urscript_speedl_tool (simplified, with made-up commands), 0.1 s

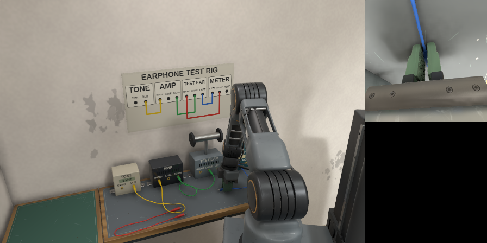R 168 732 1023, -9 100 -1, 14 0 -99, 8. Base. Camera 1526, -1 38 93, 100 3 0

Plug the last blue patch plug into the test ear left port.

speedl(in_tool([-0.004, 0.000, -0.050, 0.00, 0.00, 0.00]), a=5)
rq_move(254)
set_base([0.000, 0.000, 0.00])
